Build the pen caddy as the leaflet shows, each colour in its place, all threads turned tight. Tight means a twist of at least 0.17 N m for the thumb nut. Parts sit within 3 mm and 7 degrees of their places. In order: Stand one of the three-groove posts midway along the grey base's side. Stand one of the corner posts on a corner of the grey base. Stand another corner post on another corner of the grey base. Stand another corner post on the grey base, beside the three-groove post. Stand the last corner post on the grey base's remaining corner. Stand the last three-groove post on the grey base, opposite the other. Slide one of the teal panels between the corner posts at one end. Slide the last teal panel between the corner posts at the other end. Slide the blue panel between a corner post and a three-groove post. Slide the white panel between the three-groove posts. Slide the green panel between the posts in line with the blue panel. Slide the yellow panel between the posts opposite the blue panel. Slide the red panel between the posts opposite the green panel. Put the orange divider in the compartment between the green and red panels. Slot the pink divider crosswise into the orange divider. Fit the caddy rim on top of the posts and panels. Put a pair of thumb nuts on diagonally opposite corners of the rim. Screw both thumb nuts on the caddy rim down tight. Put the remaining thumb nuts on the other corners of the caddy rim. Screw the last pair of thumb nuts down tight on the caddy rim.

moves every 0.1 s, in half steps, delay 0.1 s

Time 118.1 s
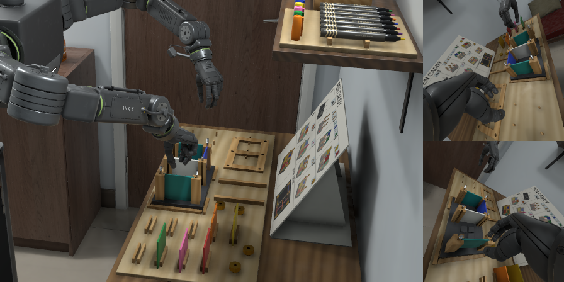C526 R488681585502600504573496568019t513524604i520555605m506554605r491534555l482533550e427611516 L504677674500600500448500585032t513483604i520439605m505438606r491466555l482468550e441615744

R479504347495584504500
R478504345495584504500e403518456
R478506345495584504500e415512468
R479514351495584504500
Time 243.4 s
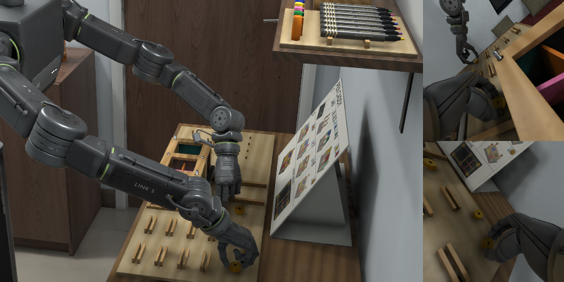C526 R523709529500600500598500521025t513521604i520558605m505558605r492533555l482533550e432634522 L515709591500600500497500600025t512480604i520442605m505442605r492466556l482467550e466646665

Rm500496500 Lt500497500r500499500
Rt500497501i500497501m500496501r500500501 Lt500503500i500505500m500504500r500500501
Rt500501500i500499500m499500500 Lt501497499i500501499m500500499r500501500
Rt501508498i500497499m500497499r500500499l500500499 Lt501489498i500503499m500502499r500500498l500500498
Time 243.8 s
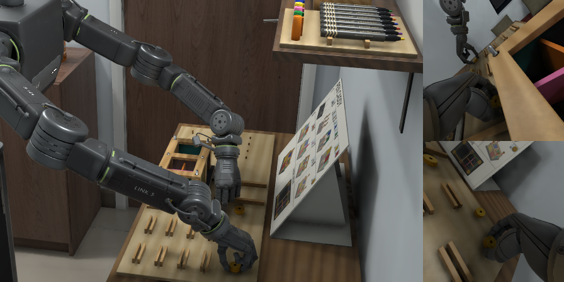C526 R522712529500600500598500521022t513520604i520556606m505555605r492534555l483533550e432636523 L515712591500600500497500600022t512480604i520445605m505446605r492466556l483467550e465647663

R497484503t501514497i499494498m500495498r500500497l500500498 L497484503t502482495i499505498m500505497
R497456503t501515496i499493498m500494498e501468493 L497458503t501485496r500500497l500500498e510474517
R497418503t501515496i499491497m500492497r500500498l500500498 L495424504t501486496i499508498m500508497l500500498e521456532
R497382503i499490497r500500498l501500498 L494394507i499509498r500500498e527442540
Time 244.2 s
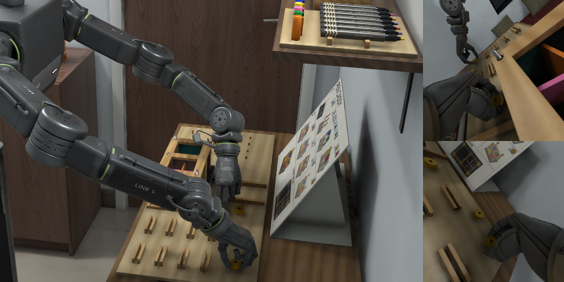C526 R523708529500600500598500521018t513524604i520556605m505554605r492534553l482533548e432634522 L515708591500600500497500600018t513476604i520444605m505445604r492466553l482467548e466646665

R493366514500498500500r500500498 L490380511498496501500m499507498r500500498l501500498e526436552
R486370528500494500500r500500498l500500498 L484380523498492501500r500500498e524434564
R480392548500478500500 L474398536500480500500r500500498l500500498
R474422569499452503500t502515496m499495499r500500498l500500498 L467420552500464500500
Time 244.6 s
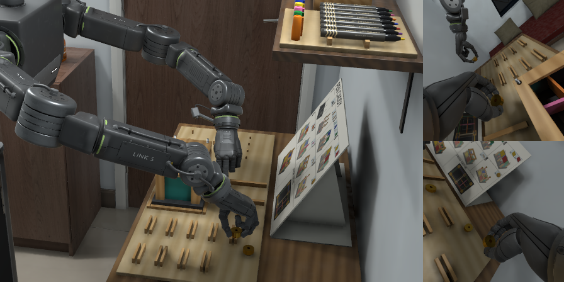C526 R522688532501600500597499523017t512523604i520555605m506552604r492534551l483533546e429622518 L514690593500600500494500600018t513476604i520445605m505446605r492467551l483467546e470635674

R467450587499432503500 L457444565500448500500r500500498l500500498
R462472605500418500500 L450462578498434501500
R458488616500414500500m500495498r500501498l500501499 L440478586499426503500
R454494622502412499500 L435490593499422503500r500499499l500499499
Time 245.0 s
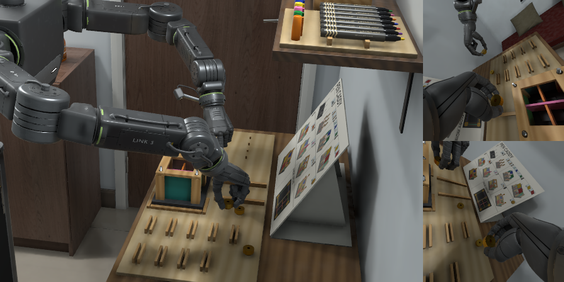C526 R518681543500600499586501551017t512524604i520555605m505552605r492534549l482533544e427619516 L509681602501600501470500595018t513476604i520445605m505446605r492467549l482467544e472624691

R454498626503412501500e535520528 L434496596498420501500
R454498626503410501500e543516537 L434498598498418501500
R454500626501410502500 L437496599497418499500
R456500625500412500500 L437496599497418499500r500499499l500499500
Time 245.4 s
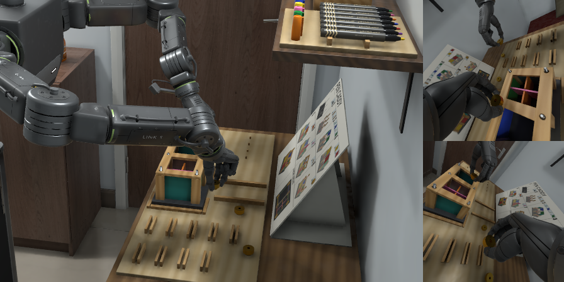C526 R510680565500600499546501589017t512524604i520555605m505552605r492535548l482534544e431622519 L497680619500600500428500569018t513476604i520445605m505446605r492466548l482466543e469619707

R455502624500412500500 L438500596499420498500e480504548
R456498621503414501500e558514564 L441500593500424500500e489486534
R461506603503426501500 L449508580502434499500e492476517
R470518575503448501500 L462518561503450501500e498476501
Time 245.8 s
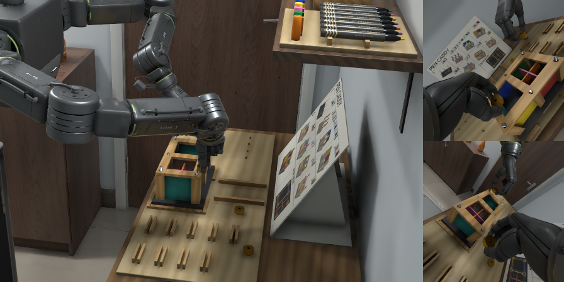C526 R503680585500600499499501600017t512524604i520555605m505552605r492535548l482534544e439625528 L487680634501600499405501532018t513476604i520445605m505446605r492465547l482465543e465619716

R481522546500468500500t503515495r499501499l500501499 L475522538503468501500e503480497
Le504488494
R494508507500494500500 L494508507
hold
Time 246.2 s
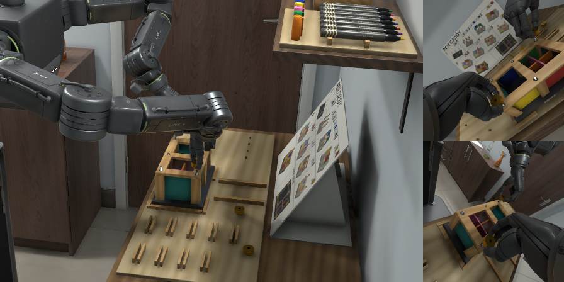C526 R500683592500600499480501598017t513524604i520555605m505552605r491535547l482535543e444626534 L483683640501600500401501514018t513476604i520445605m505446605r492465547l482465543e464616716

hold
R498498501
L498500501
R500502500502500499500 L498502501498500501500e500496500
R503504501504500498500 L500506500497500503500e500492500
R503506501 L500508500497500503500e501488497
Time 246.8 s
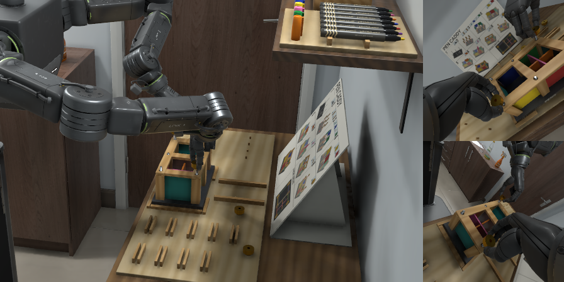C526 R500684592500600500480500598017t513524604i520555605m505552605r491535547l482535543e444627534 L483684641500600500401500514018t513476604i520445605m505446605r492465547l482465543e465616716

R500508500504498498500 L500510500e503486497
R498508501 L498508501
R496510502 L498508501
R496508502500500500500 L496508502
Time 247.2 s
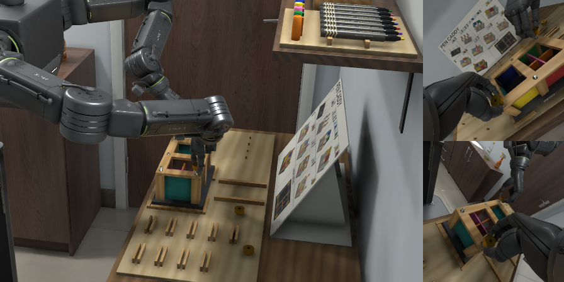C526 R501685593501600502479498598017t513524604i520555605m505552605r491535547l482535543e444628535 L484685640499600499401499514018t513476604i520445605m505446605r492465547l482465543e465614716

R497508499 L498508501
R497506499 L498508501
R498506501 L497506499
L496504500
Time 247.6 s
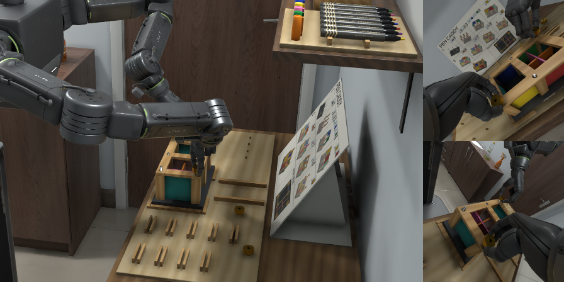C526 R501687593501600502479498598017t513524604i520555605m505552605r491535547l482535543e444629535 L484687641499600499401499514018t513476604i520445605m505446605r492465547l482465543e465615715

hold
R498500501
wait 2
R494498501498522501500t501513496m500497498r500501500 L498500501500524500500t500485495i499509497m501507497r499499499
R492498501496546502500t501512497i498492498 L499500498502552499500e485484529
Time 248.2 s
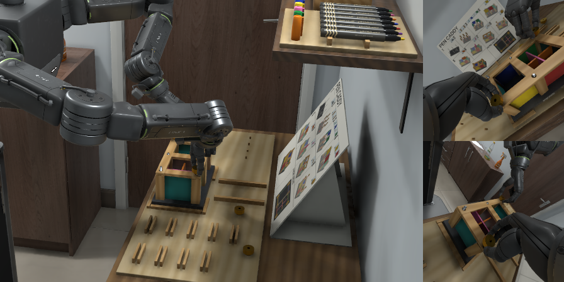C526 R501687593501600502479498598017t513524604i520555605m505552604r491535547l482535543e444629535 L484687640499600499401499514018t513476604i520445605m504446605r492465547l482465543e465615715

R492498501496580502500 L497500499501592497500
R494498501498604501500t503512497m500497499e463464448 L497500499501620497500
R496498500500610500500t504513496 L496498502499628498500e468462545
R496498500502606499500 L496500500498622501500
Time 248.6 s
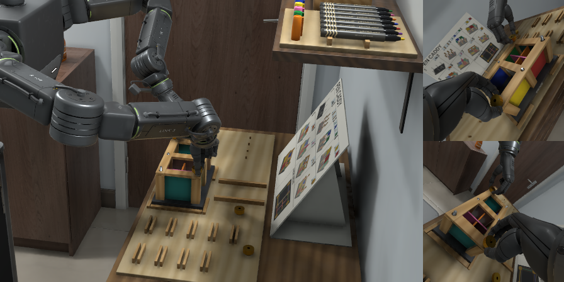C526 R500687592500600499516501599017t511523604i520554605m505552604r491536547l482535543e440626528 L484687640499600501415498553018t511476604i520445605m506446604r491464547l482465543e461612722

R494498501504594498500 L494500501496610502500
R495498502504578498500e493466494 L498498501496590500500t504486496i498509498m499510497e510414445
R493498503504562498500 L504496500496570495500
R493498503502552499500 L504496500496558495500
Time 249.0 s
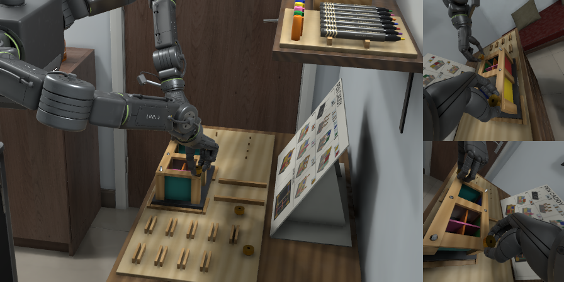C526 R500687592500600499561501579017t512523604i520555605m505552604r491536547l482535543e437617524 L483688640497600502459497591017t508475603i520446605m506443605r491464547l482465543e460599720

R495498504500548500500 L502496499497554497500e499586536
R498498505500548500500 L498498501498554501500
R497498503500560500500 L499498503498568501500m500506497
R497498503500586500500t506513497m500495498 L496498502500598500500
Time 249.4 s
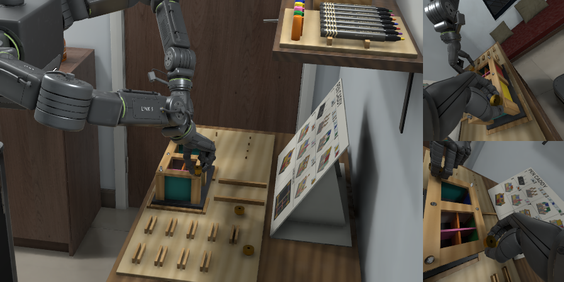C526 R500687592500600500584500554018t510524604i519555605m505553605r491536547l482535543e436617524 L484687640499600501495499600018t514476604i520446605m505447605r491464547l482465543e460607723

R497498503500610500500 L496498502498628501500
R498498505500626500500e548518557 L496498502496646502500t499486496i499508497e546550418
R498498505499624498500t503507499i499495499m500497499e560488574 L496498502495642502500t500492498i499504499m500504499e546524402
R498498505499606498500t500501500i500499500m500500501e557474577 L496498502496622502500t500499500i500501500m500501500e540502405
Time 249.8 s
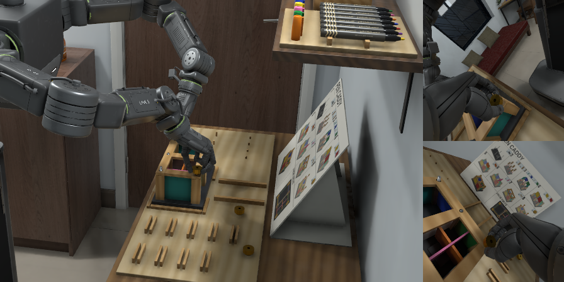C526 R500687592499600501600501503017t511524604i519555605m504553604r491536547l482535543e440621528 L484687640500600502555498584018t514476604i520445605m505446605r491464547l482465543e464619718

R498498505497566497500t500500499i500501500m500501500e539480553 L496496502498578501500t500501500i500499500m500499500e527486429
R497496503497514499500t501499499i500502500m500502500 L496496502500518500500t500501500i500499500m500498500
R497496503497460499500t502499500i500503500m500503500 L496496502502458499500t500502500i500498500m500498500
R498496501498412501500t501498500i500504500m500503500 L498496501502406499500t500502500i500497500m500497500
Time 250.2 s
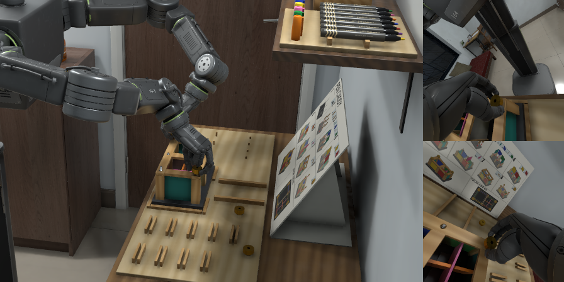C526 R500687592500600501592500461021t510521604i519556605m504555605r491536547l482535543e446618536 L484687640500600500589500547021t514478604i520444605m504444605r491464547l482465543e469618707

R498496501498380501500t501496500i500505500m501506500r500500501l500499502e453482440 L498496501502372499500t500504500i500496500m500497500e462480585
R496496500500364500500t502497500r500500503l500498504 L498496501499354498500t500503500i500496500m500497500r500500501l500500501
R495496498502372499500r500499503l500499503 L498496501497362499500t499502500m500497500r500502505l500500503e462442561
R498494496503402497500r500498505l501498503 L496494500494394501500t499501500m501498500r500501504l500501502
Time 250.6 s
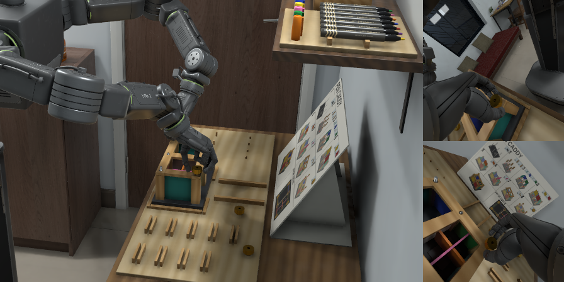C526 R500687593498600499598502517030t511518604i519561605m505560605r491536548l482534544e440616528 L484687641500600503546497589028t514481604i520440605m504441605r491464547l482465543e463614718

R503494497503430497500r500499503l501500504 L497494497494424501500r500502504l501502504
R504496498503448497500t500500501r500500503 L497498497496444500500t499501500r500501504l500501503e496432482
R502498499502456499500r500500502e506488508 L497498499498452501500r500500504
R500498500502458499500l500500501 L498498501500454500500l500500501e503414448
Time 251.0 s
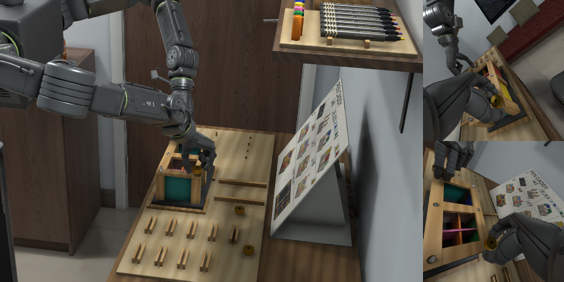C526 R500687593499600499579501561032t512517604i519561605m505562605r491535553l482533549e438612526 L484687640500600500495500600031t513482604i520438605m505439605r491467553l482467547e460604721

R497496499500458500500r500500501 L496498502500456500500l501500501
R498498501499444498500r500500501e499554494 L489500500501444502500r500500501e496514515
R498498501500424500500 L490500498501420502500l500500501e491594563
R498500501500402500500r500499501 L500498500499394498500e493622567
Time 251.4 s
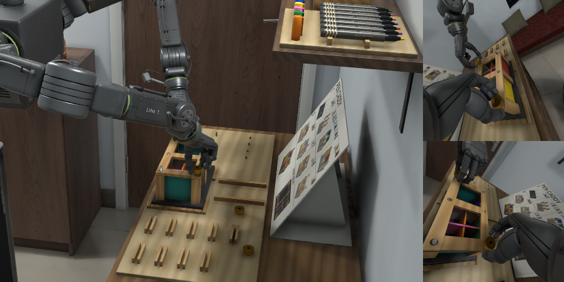C526 R500686592500600499561501579032t512517605i519561605m505562605r491535555l482533550e438613526 L483687640499600501470499595031t513483604i520438605m505439605r491466555l482467549e460595716

R496500502502382499500 L511494504499370494500
R497500503504372500500t500504500i501497500m500498500 L512494503497360493500t500498500i500503500m500503500l501501501e522580481
R496500502504382500500t500506500i501495500m500496500 L506496499497372493500t500496500i500505500m499500500e533556452
R496500502504408500500t500506500i500495500m500496500 L501498497498400495500t500496500i500505500m500499500e535524440
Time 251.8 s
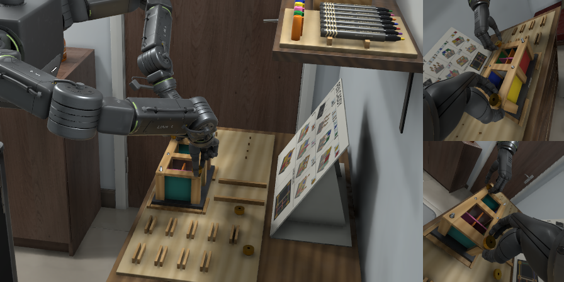C526 R500687592500600498506502600030t512518605i520561605m505561605r492534556l482533550e441625530 L483687641497600501418497558031t513482604i520439605m505439605r491466556l482467550e461612723

R496500502502462499500t500504500i500495500m500496500 L499498498498458496500t500496500i500505500
R496500502500516500500t500500499m500496500 L497498499499518498500t500497500
R496500502497572499500t501507498i499497499m500498499r500500499 L496500502502576499500t500499500i500501500m500501500e476474539
R496498500497606499500t501515496i499495498m500496498r500500498l500500498 L496500502502614499500t501493499i500503499m500504499r500500498l500499499
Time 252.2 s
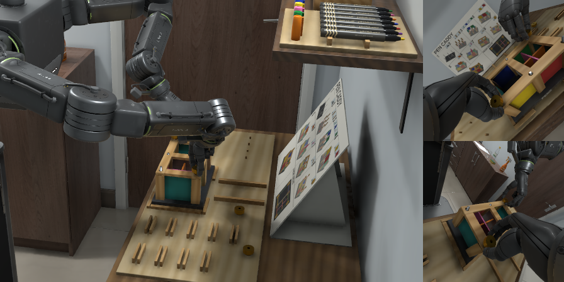C526 R500687592500600500475500597022t512522605i520556606m505556605r492534556l482533550e445628536 L484687640499600499404500527025t513479604i520445606m505438605r491466556l482468550e464615718

R496498500499618498500t502520494i499493498m500495498r500500497l501500498e455458439 L496500502500626500500t501488497i499506498m500507498l500500498
R496498502504614498500t503518495i499492498 L496498500498626501500t501485495i499509497m500508497r500500497e487424499
R497496503504602498500i498490498m500494498r500500498l501501498 L496498500496612502500l501500498
R497496503505580498500r500500498 L503494501496586500500t502487496i499512497m500508498r500500498l501499498e509396432
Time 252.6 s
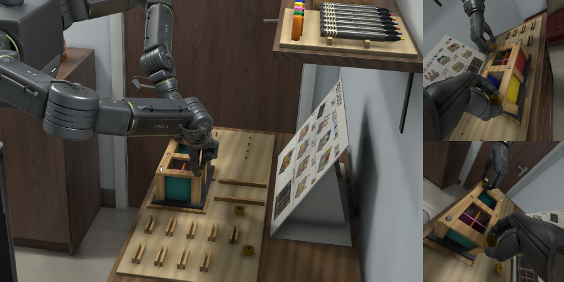C526 R500687592500600497527503596018t511525604i520556605m505555604r492534553l482533548e438622526 L483688640499600502433498574019t513475604i520444605m505442604r491466554l482467549e460607723

R497496503504562498500i498491498r500500498l500500498 L509492500496562495500i499509498r500500498e507450462
R496496502504550498500t504515496i499493498m499496499r500500498l500500498e500484500 L511492500496548495500i499507498m500510497r500500498l500500498e501522508
R497498503502544499500t504513496i499494498m500497499r500500498e500506496 L506494499497546497500m499508498r500500498l500500498e497570541
R500498504500542500500t504510497i499495498m500498499r500500498l500500498e496522495 L503494501497546499500t499486496i498506498m499506498r500500498e495592548
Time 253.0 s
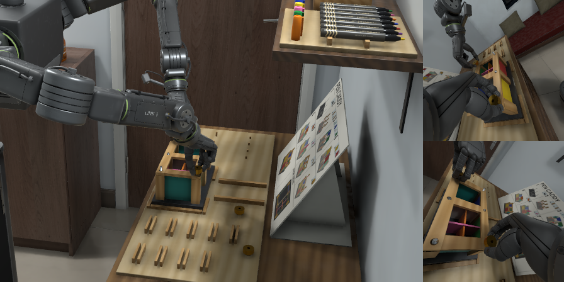C526 R500687592500600499569500573018t511524604i520555606m505555605r492534551l482533546e437614525 L483688640499600501478498598016t515475604i521448605m506444604r492466551l483467546e461597717

R499498503500542500500t504509498r500501498l500501498 L501494502497546499500
R497498503501554502500i499496499 L501494502500558500500t496487496m500504498r500499498l500499498
R498498501500584500500t505513497i499495499m500497499r500501499 L500496500500590500500
R499498503500614500500t505514496i499494498m500495498r500501499l500501499 L500496500500622500500
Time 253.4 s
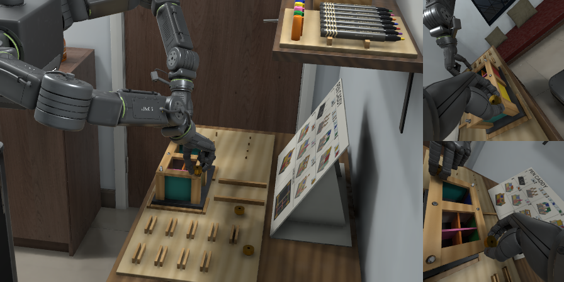C526 R500687592500600499582500557019t511523604i520555605m505555604r492534548l482534544e436618524 L483688640500600501501499600016t516475604i520447605m504445604r492466550l482467545e460610723

R501498502499634498500t505512497i499493498e546520554 L500496500498642501500t495488496i499506498m501504498r500499499l500499499e543552421
R501496502501634497500t503507498i499496499m500497499e560490574 L499494498496642502500t497493498i499504499m501503499e547526404
R501496502500616496500t500501500i500499500m500499500l500499501e559478577 L498494496497624503500t500499500i500501500m500501500r500500501l500500501e540508405
R498496501498580496500t500499500i500501500m500501500r500499501e540482554 L498494496497584503500t501501500i500499500m499500500r500501501l500501501e529490423
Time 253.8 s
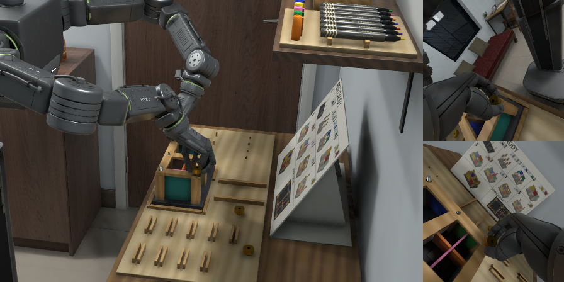C526 R500687592498600500600502490019t511524604i520555605m505555604r492535547l482535543e442621530 L484688641501600502569498572017t515475604i520447605m505444604r492465548l482465543e466618714

R498496501497524499500i500502500m500502500 L498494496499526503500t500501500i500498500m499498500
R497496499498468501500t501499500i500504500m500503500 L497494499500466500500t498501500i500498500m500497500
R497496499498416501500i500504500m500503500 L498494501502412499500t498502500i500497500m500497500
R497496499500384500500t502495499i500505500m500505500r500500502l501500501e456478441 L496494502502374499500t497504500i500494500m500496500r500500502l500500501e463480583
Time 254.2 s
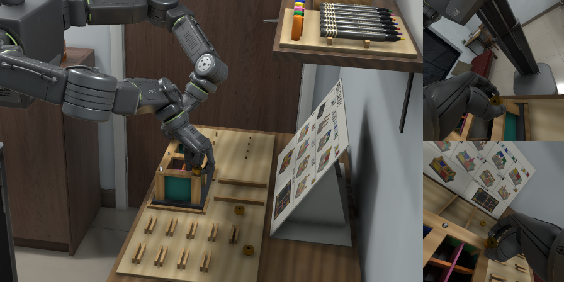C526 R500687593500600501594500466023t510521605i520557605m505557605r492534548l481534544e446618536 L484687640500600500585500552022t518478604i520445606m504442605r492466549l482466544e468617708

R495496498500366500500i500503500m500503500l500500503 L496496502502356499500t496504500m500498501
R495496498502370499500t501496500r500501504l500499502 L496496500498362501500m501498501r500499504l501501504e462442561
R499494498503398497500t501499500r500500503l501498503 L496494500496392502500r500500503
R504494498503430497500l501499503 L496494500494424501500r500500503l500500503
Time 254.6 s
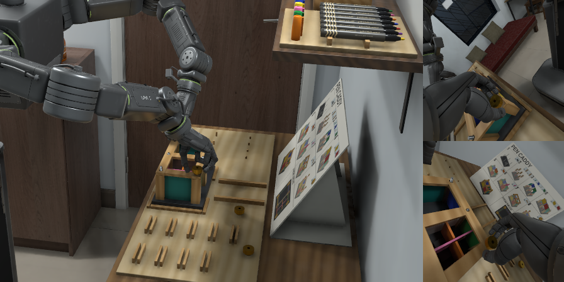C526 R499687593498600499594503533032t512517604i520562605m505561605r492534551l482534546e439614527 L484687640501600502529498596031t514482605i520439606m505439605r492466551l482466545e462611720

R504494498503450497500m500500501r500500502e499476503 L497496499496446500500l500500501
R502496499501458497500 L497498499498454501500r500500502l500500501
R500496500501462497500r500500502l500500501 L498500501500458500500l500500501
R497498499500462500500l500500501 L496498502502458499500l500500501e504430450
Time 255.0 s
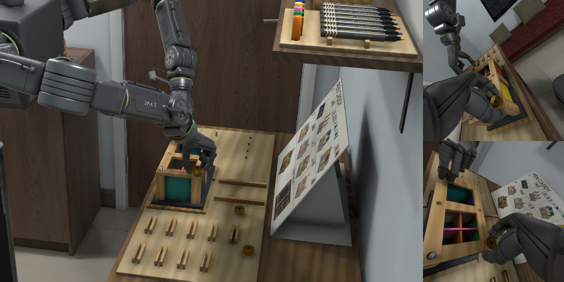C526 R500687593499600500576501565032t513517604i520562605m505562605r492534554l482533549e438610527 L484687640500600500491500600031t513483605i520439606m505439605r492466554l482467548e460601720

R497498499500460500500l500500501e499536494 L494498501501458502500r500501501
R497500499500442500500e496572491 L490500498501440502500e494554545
R498500501500418500500 L495500498500414500500l501500501e491612572
R496500502500396500500 L504498500498388496500
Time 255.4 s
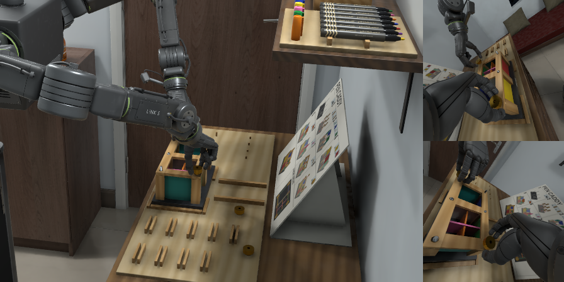C526 R500687592500600499559501581032t513517604i520562605m505562606r492534555l482533550e438614526 L483687640498600501467498594031t513483605i520439606m505439605r492466556l482467549e460596717

R497500503502378499500 L512494503498366495500e510602508
R497500503504374500500t500504500i500496500m500495500 L510496502497362493500t499495500i500505500m500501500e527572468
R496500502504388500500i500495500m500494500 L504496498498378495500i500506500e535546442
R496500502504414500500t500504500i500495500m500494499 L501498497498406495500t500495500i500506500e534522439
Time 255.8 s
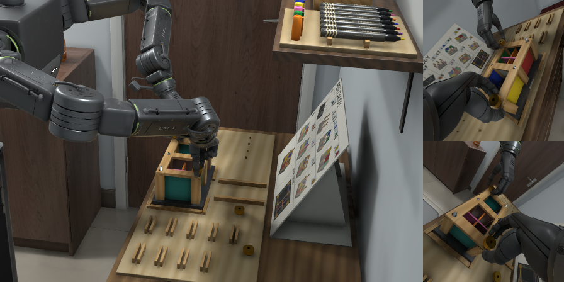C526 R500687592500600498501502600030t513517604i520561605m505560606r492534555l482533550e442626531 L483688641498600501415497553030t513482605i520440606m505438606r492467556l483467550e461613722

R496498502502448499500t500503500i500495500 L497498499500444496500t500499500i499502500m500501500
R496498502t500503500m500498500 Lt501495499i499503499m500504499r500500499l500500499
Rt500503500 Lt501488497i499505498m500506498r500500497l500500498
Rt500504499i500497499m500498499 Lt501491497
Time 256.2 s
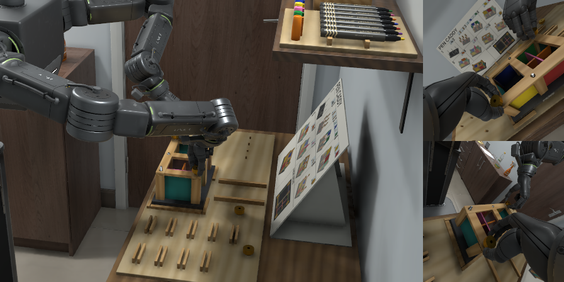C526 R500687593500600500464500593021t513521604i520556606m505555605r492534555l482533550e447629538 L484687640500600499401500515023t513478605i520444606m505440605r492467556l482467550e465616715

Rt501511497i499494498m500495498r500500498l500501498 L498500501t500494499r500500497l500500498
Rt501517495i499492497m500493497l501500498 Lt500493498i499507498m500503499l500500498
Rr500500498l501500498 Lt501491497m500504499r500500498
Rt501517495i499491498m500492497r500500498l501500498 Lt501489497i499507498r500500498l500500498
R496498500r500500498l500500498 Lr500500498
Rr500500498l500500498 Lr500500498l500499498
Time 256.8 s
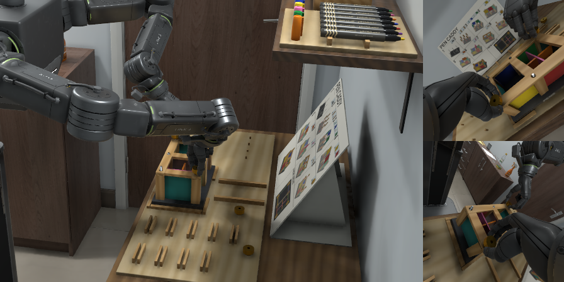C526 R500687593500600500463500593018t513523604i520554605m505553605r492534553l483533547e447629539 L484687640500600500401500514019t513476604i520445605m505443604r492467551l482467546e465616714

Rt501515495r499500498l500500498 Lr500499498
Rt501514496i498493498m499494498r499500498
Rt501512497i499494498r500500498l500501498 Lr500499499l500499498
Rt501511497m500495498r500501498
R497498499t501510497i499494498
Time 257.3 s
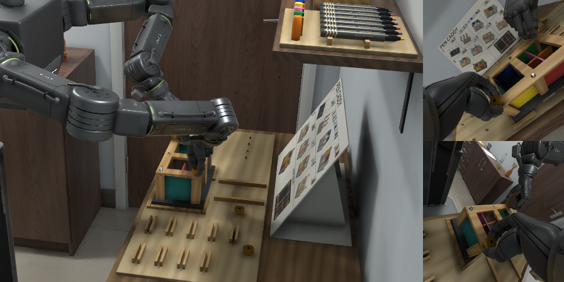C526 R500687592500600500463500593018t513523604i520554605m505553605r492534549l482534544e447629538 L484687640500600500401500514019t513476604i520445605m505443604r492466548l482465543e465616714

R497498499500518500500t501510498i499495499r500501499l500501499 L498498501500518500500r499499499
R497498499500540500500r500501499 L501496502501544502500e484486532
R497498499500576500500t502511497i499494498 L501496502501582502500t500489497m500504499e471470553
R497498499500606500500 L500496500501614502500t500487496i499508498m500505499r500499499
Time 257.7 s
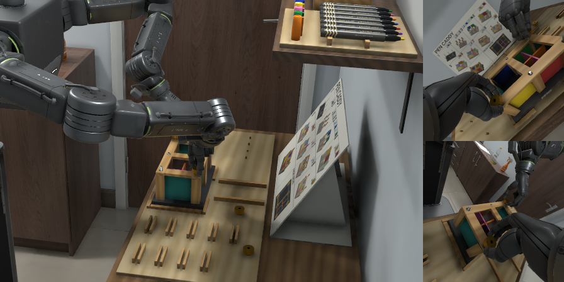C526 R500687592500600500476500597018t512523604i520554606m505554605r492535548l482535543e446628537 L484687640499600500404499528019t513476604i520445605m505444604r491465548l482465543e464615716

R497498499500618500500t502510497 L498498501498626501500t500485496i499509498e466462551
R497498499502614499500e465446452 L496498502498624501500t500484495m499506498
R497498499504606498500t502512497i499492498m500493498 L496498500496616500500i498510497e495420480
R497496499504592498500t503514496e488436488 L500496500495598498500t502486496i498511497m500508497e505424463
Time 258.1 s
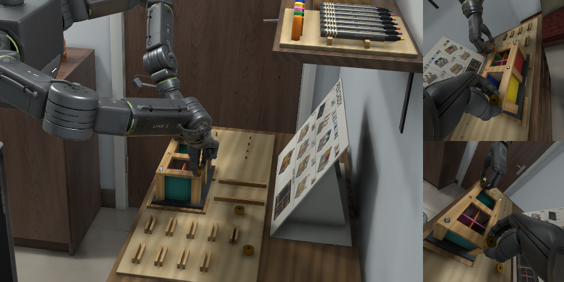C526 R500687592499600498537502593018t513523604i520554605m505554605r492536547l482535543e439623527 L483688641498600503443497582018t511474604i520444605m505443605r492464547l482465542e459608724

R496496500504578498500t502515496i498491498m499493498 L506494499495580498500e505482487
R494496501502566499500t502514496m499493497e498486495 L508494499496570495500e500546515
R495498502502562499500t501512496i498492497e497514493 L504496498497566497500e497588532
R496500502500570500500t502509498i499493498m500494498 L500496500497576499500
